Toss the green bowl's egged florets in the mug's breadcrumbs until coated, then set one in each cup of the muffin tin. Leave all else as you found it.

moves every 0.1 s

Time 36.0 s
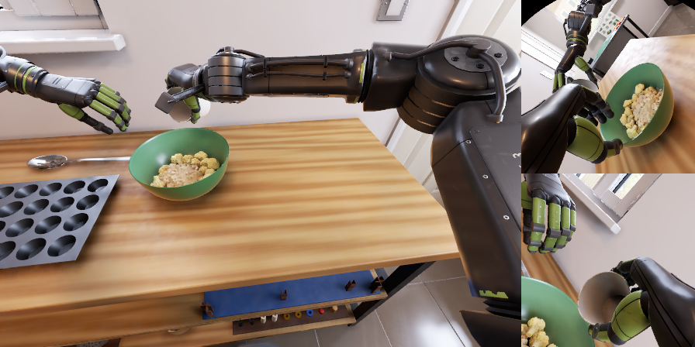C543 R456557373467586540441448563073t516507624i521593625m503595625r487594621l472588609e560524315 L417564361537591521407535514033t515477625i521429625m504430625r487429622l472427609e399547291 E493543

R503501505483500505500
R503501505483500506500
R504501505483500506500
R504502505483500506500
R503501504483500506500
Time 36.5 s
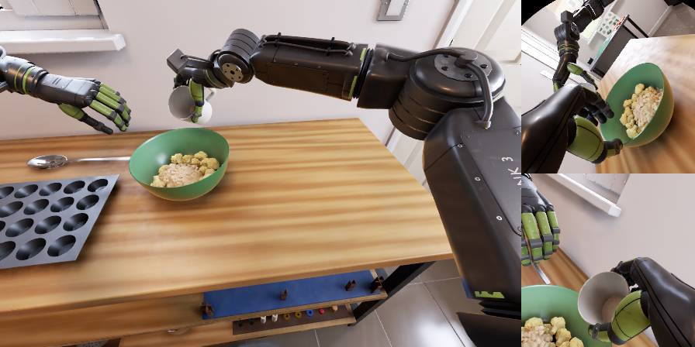C543 R456559376458590511446465577073t516507624i521593625m503595625r487594621l472588609e559528316 L417564361537591521407535514033t515477625i521429625m504430625r487429622l472427609e399547291 E493543

R502499502483500506500
R502497501483500505500
R502496501483500505500
R502496501484500506500
R502497501484501506500
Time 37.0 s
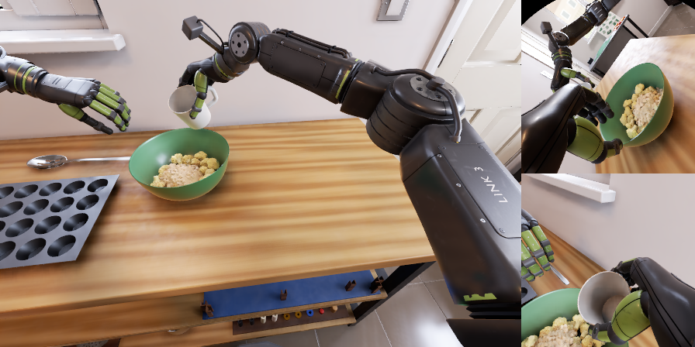C543 R457557377448584482449486585073t516507624i521593625m503595625r487594621l472588609e555535319 L417564361537591521407535514033t515477625i521429625m504430625r487429622l472427609e399547291 E493543

R502496501483500505500
R502495500483500505500
R504490494486501505500e494499499
R506485487489503505500
R510480476492506504500
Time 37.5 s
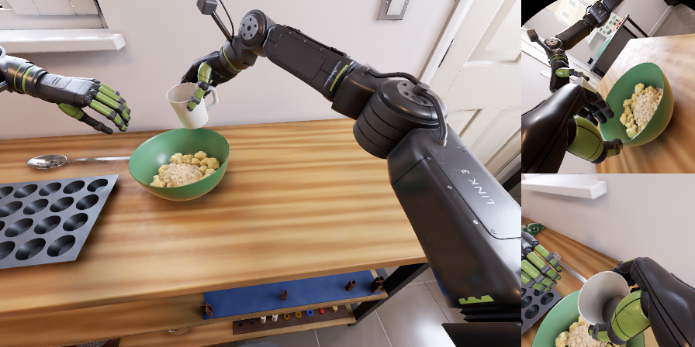C543 R458553374440570461451506587073t516507624i521593625m503595625r487594621l472588609e552536318 L417564361537591521407535514033t515477625i521429625m504430625r487429622l472427609e399547290 E493543

R514482465495507503500
R516491457497508502500
R517501453497508502500e547482488
R518507451496508502500
R518509449496508502500
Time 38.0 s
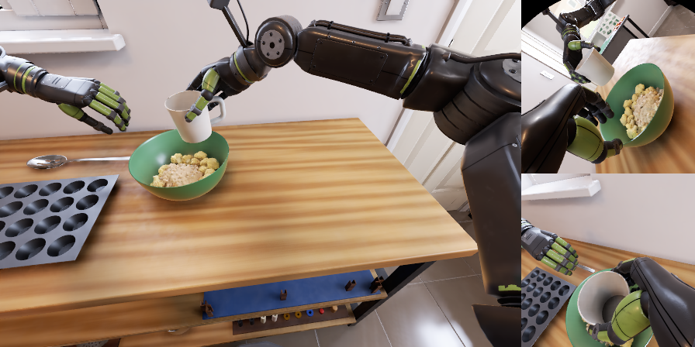C543 R465550352431564466464511593073t516507624i521593625m503595625r487594621l472588609e577527313 L417563361537590521407535514033t515477625i521429625m504430625r487429622l472427609e399547291 E493543

R518509449496508502500
R518509450496508502500e527480480
R517510450496508502500e523481480
R516512451495508502500e519489484
R515521458495508502500e514502493
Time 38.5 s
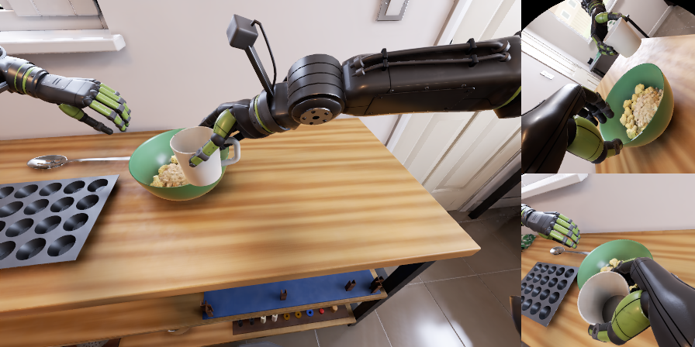C543 R474556325424559473479517596073t516507624i521593625m503595625r487594621l472588609e592518303 L417564361537590521407535514033t515477625i521429625m504430625r487429622l472427609e399547291 E493543

R513530466496507502500e509512501
R509539476497506502500
R505545485498504501500
R502546492499502501500
R501543497e496535513
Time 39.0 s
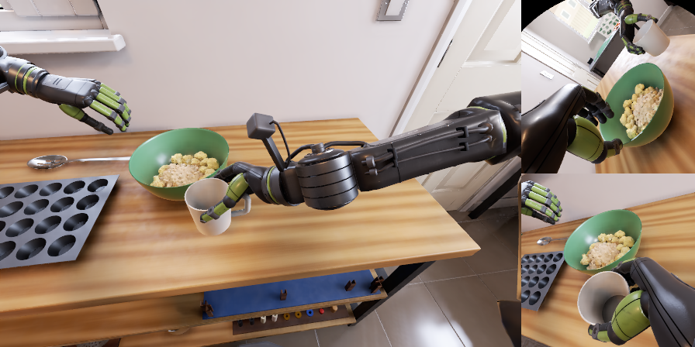C543 R478576314420556478488521597073t516507624i521593625m503595625r487594621l472588609e594533308 L417564361537591521407535514033t515477625i521429625m504430625r487429622l472427609e399547291 E493543

R501533499
R501523499
R501514499
R501506499
R500501499
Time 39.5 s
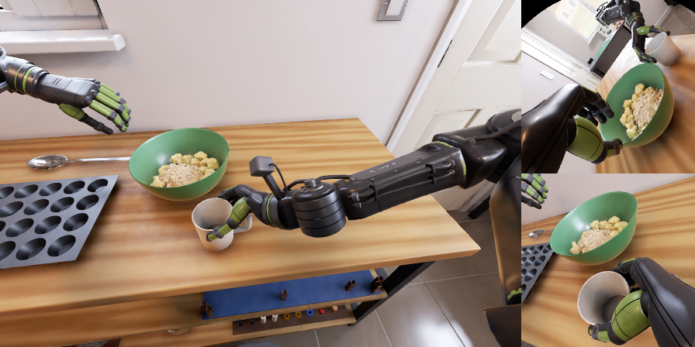C543 R478590313420556478488521597073t516507624i521593625m503595625r487594621l472588609e593543311 L417564361537591521407535514033t515477625i521429625m504430625r487429622l472427609e399547291 E493543

R500500499
hold
hold
R501499500t501530496i500482500m501489500
R500499500t500514500i500492501m500495500r500498500
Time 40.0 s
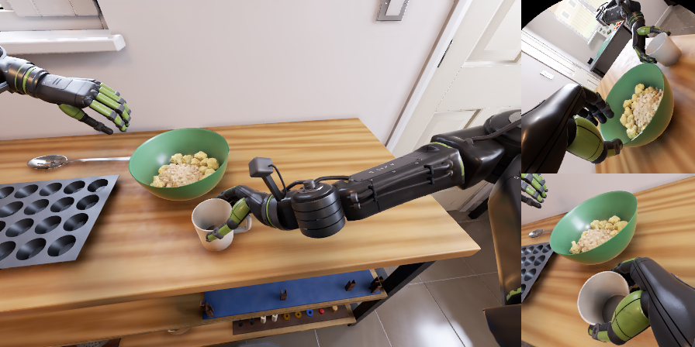C543 R478591313420556478488521597073t516507624i521593625m504595625r487594621l472588609e593543311 L417564361537591521407535514033t515477625i521429625m504430625r487429622l472427609e399547291 E493543

Rt500499500i500501500m500501500r500501500
R501499499t500497500i500503500m500503500r500503500l500503499
Rt500496500i500505500m500505500r500505500l500505499
R501498500t500484499i500508500m500510500r500510500l500513495
R504496500t499483498i500507500r500508500l500512495
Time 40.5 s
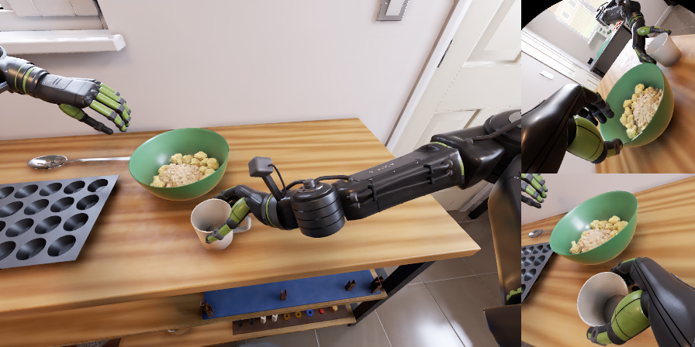C543 R478591314420556478488521597081t516502624i521598625m504599625r487598621l472592608e593543311 L417564361537591521407535514033t515477625i521429625m504430625r487429622l472427609e399547291 E493543

R508493501t499487498i500505499r500506500l500511495
R513489502t499496499i500503499r500503500
R519484504e519481484
R524478505500500499500i500503499e524475478
R527474506e527476473
